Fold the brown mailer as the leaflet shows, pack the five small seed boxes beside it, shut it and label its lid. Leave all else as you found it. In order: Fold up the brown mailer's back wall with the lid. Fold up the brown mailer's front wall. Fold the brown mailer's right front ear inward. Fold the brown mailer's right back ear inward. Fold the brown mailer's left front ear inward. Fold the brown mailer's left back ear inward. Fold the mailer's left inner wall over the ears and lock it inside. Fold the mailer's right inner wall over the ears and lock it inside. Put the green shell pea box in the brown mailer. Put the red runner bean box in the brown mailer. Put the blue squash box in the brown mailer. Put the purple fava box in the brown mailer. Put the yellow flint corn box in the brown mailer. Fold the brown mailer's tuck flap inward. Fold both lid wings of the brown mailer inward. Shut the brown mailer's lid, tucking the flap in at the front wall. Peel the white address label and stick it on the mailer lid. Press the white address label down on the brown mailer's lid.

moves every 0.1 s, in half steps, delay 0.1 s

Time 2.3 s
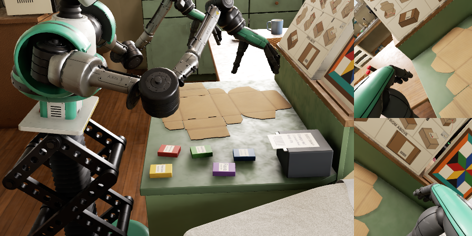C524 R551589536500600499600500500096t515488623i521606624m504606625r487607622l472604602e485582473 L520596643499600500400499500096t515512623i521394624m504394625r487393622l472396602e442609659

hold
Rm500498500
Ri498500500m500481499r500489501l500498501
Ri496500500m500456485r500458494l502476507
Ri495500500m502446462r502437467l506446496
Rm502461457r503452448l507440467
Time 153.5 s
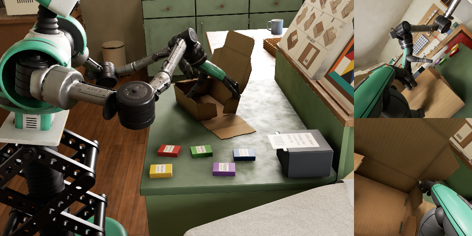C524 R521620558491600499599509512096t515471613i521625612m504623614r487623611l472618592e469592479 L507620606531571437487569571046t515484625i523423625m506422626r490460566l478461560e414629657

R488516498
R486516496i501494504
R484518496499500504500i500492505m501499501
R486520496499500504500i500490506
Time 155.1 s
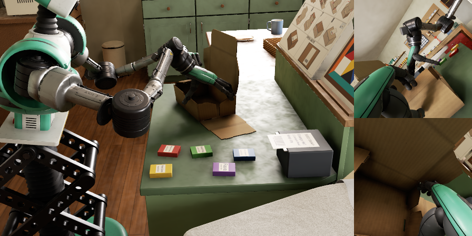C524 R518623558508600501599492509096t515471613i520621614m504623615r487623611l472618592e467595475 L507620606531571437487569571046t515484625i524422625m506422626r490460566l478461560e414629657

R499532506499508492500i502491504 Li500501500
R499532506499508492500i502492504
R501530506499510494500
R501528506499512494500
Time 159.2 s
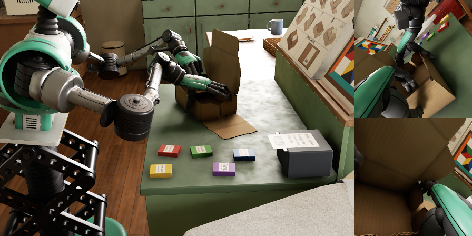C524 R519628561530595499595470494096t515471613i521624612m504622615r487623611l471619591e467600479 L507625602526593473467535588036t515479624i524427625m506429625r490459562l479460556e417621663

Lt502496500l500499498
Rm500500499 L502504498504500502500t502494500i499503500
Ri499485507 L502508496513498506500
L502512496523496511500t502493499i500504500m500502500
Ri499485507 L504514497527496512500
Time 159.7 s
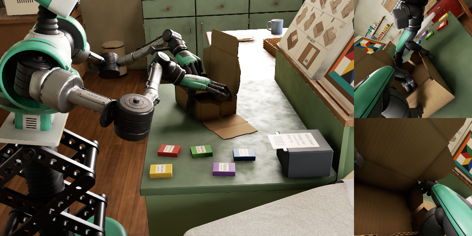C524 R519628561530595499595470494096t515471613i521624613m504622615r487623611l471619591e467600479 L507626602524594477466531589034t514478624i523428625m506429625r490459560l478459554e418620663

Rm501501500 L504514499525496511500t502494499i500503500m500502500
L502512498523496511500t502494499i499503499m500502499
Ri500485506 L502510500519498509500t501493499i499504499m500503499r500499499l500500499
L502510500515498506500t501493499i500504499r499499498
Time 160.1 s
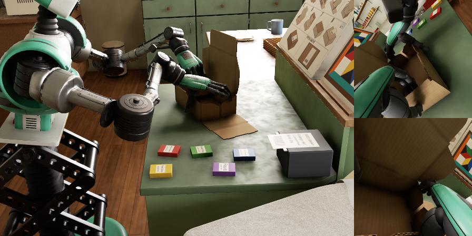C524 R519628561531595499595469494096t515471613i520623613m504623614r487623611l471619591e467600479 L506628603517598495462511592027t516474623i523432625m506432624r490459560l478459554e424616663

L502510502511498505500t501493499i500504500m500503500l500500498
L501510504507498505500t501493499r500499498
L501508504506500503500i500503500m500502500r500499498l500499499
Ri502488505 Lt500494499i500504499m500503500l500499499
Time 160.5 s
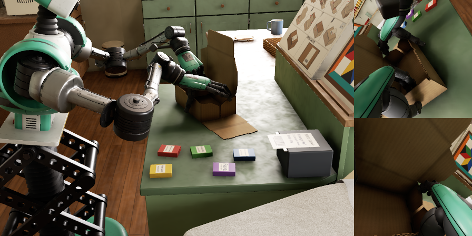C524 R519628561531595499595469494096t515471613i519620614m504623614r487623611l471619591e467600479 L506629604513599504460502592019t516469623i523435624m506435624r490457557l478459552e426615662

Ri502489505 Li500505499
Li500505499m500504499
Ri503490505 Lt500494499i499505499
Li499505499
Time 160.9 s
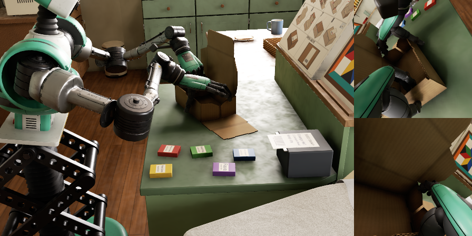C524 R519628561531595499595469493096t515471613i520620614m504623614r487623611l471619591e467600479 L506629604513599505460500592017t516469623i523436624m506436624r490457556l478458551e427614662

hold
Ri503490505m499500500 L504506502t502484495i499510497m500508497r500501501l501501501
L505506505t502482494i499511497m499509497
Ri503491505 L505504505t502481494i499511497m499510497r500501502l501501502
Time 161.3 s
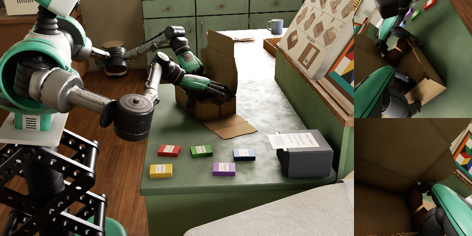C524 R519628561531595499595469493096t515471613i520621614m504623614r487623611l471619591e467600479 L506629604513599505460500592016t515468623i523436624m506437624r490457556l478458551e427614662

L507504505t502481493i499512496m499510496
Ri504491505 L507504505t502480493i498513496m500511495
Lt502479493m500511495
Ri502490505 Lt502478492i498513496m500512495
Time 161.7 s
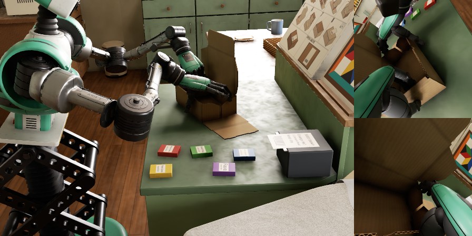C524 R519628561531595499595469493096t515471613i522622614m504623614r487623611l471619591e467600479 L506629604513599505460500592013t516466623i523438624m506438624r490458559l479459553e427614662

Lt502477491i498514495m499513494
hold
Lt502475490i498515494m499513493r500500499
Ri501489505
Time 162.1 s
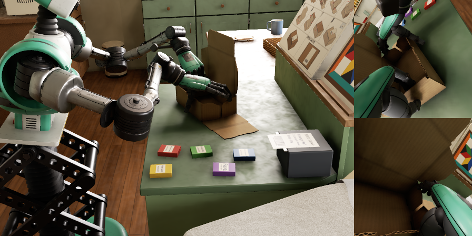C524 R519628561530595499595469493096t515471613i522623614m504623614r487623611l471619591e467600479 L506629604513599505460500592012t515466623i523438625m506439624r490458559l479459553e427614662

Lt503473489i499516494m499514493l500500499
hold
L504502502494500497500t503474489i498514495r500499499l500499499
L504504502487502494500t502480492i498511496m500511494r500499498l500499499
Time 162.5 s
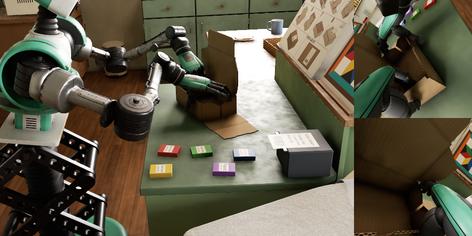C524 R519628561530595499595469493096t515471613i522622614m504623614r487623611l471619591e467600479 L506629605513599505460500592011t515465623i524439625m506439624r490458558l478459552e427614662

Ri501489504 L501504504479504491500t501484495i498509497m500509496
L501506504475504491500t501488496i499508497m500508496
L502508502477504491500t500490497m499508496
L502512502479504491500t500492498m499507497
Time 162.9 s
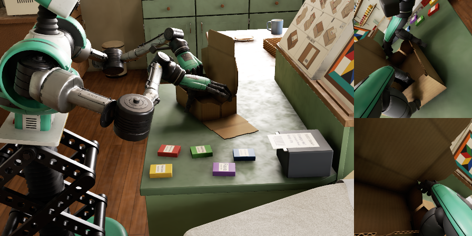C524 R519628561530595499595470493096t515471613i522622613m504623614r487623611l471619591e467600479 L506629605518598493462513592012t515465623i523438625m507439624r490457556l478458551e422617664

Ri500489505 L504516502481504493500t500493499i499507498
L504522502486502496500t500493498i499506498m500506497
L504524501m500505498
Ri499489506 L504524501496500501500t501490497i499503499m500502499
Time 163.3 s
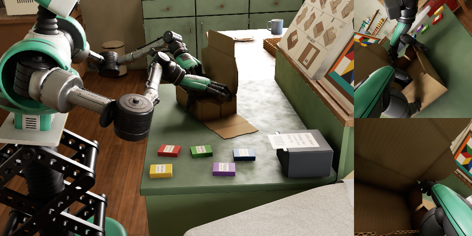C524 R519628561530595499595470494096t515471613i522622613m504623614r487623611l471619591e467600479 L506629605523595481465526590013t515468624i523439625m506440624r490457556l478458551e418620664

hold
hold
hold
Rm501499500 L504524501505498507500
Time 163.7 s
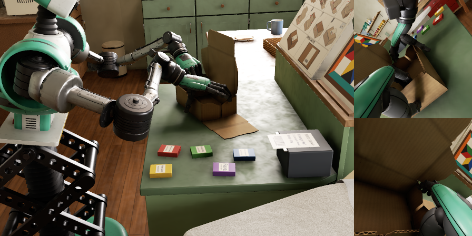C524 R518628561530595499595470494096t515471613i521623613m503623614r487623611l471619591e467600479 L506629605524595481466527590014t515468623i523438625m506439624r490456556l478458551e417620664

Ri499487506 L504524499511498509500t501491498
L504524497515498510500
Rm501499501 L504524497515496510500
L504524497517496512500
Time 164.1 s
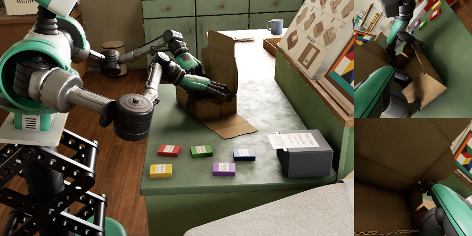C524 R518628561530595499595470494096t515471613i521623613m504623614r487623611l471619591e467600479 L506630605521597490463518591013t516466623i523438625m506439624r490457555l478458551e420618664

L504524497517498512500
L504524497517498510500
Ri499487506 L504524497517498510500
L504522499
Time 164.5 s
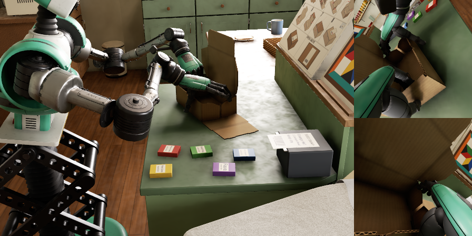C524 R518628561530595499595470494096t515471613i521623613m504623615r487623611l471619591e467600479 L506630605516599502461504592012t515466623i523439624m506440623r490457554l478458551e424616663

Ri499486506
hold
Rm501500500
Lt501494498i500502500m500501500r500500501
Lt500498500i500501500
Lt500501500i500499500m500499500r500500501
Lt500501500i500499500
Lt500501500i500498500m500498500r500500501
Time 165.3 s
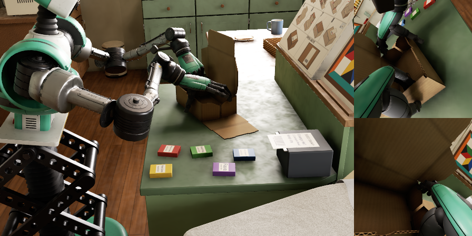C524 R519628561530595499595470494096t515471613i521622613m504623615r487623611l471619591e467600479 L507631604514599505461501592014t515468624i523439625m506440623r490457554l478458551e426615662

hold
hold
L502520502
L502524502t500499499
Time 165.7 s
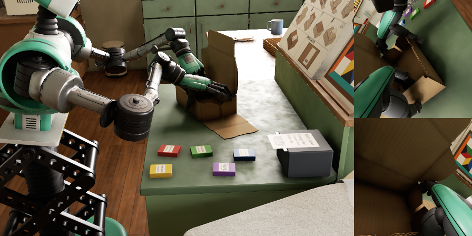C524 R519628561530595499595470494096t515471613i521622614m504623615r487623611l471619591e467600479 L507631604514599505461501592017t515470624i523437625m506438624r490457553l478458551e426615662

L501526504499498504500r500500502
L501528504t500498499
Ri498487506 L501530504503500506500
L501530504507500509500r500500503
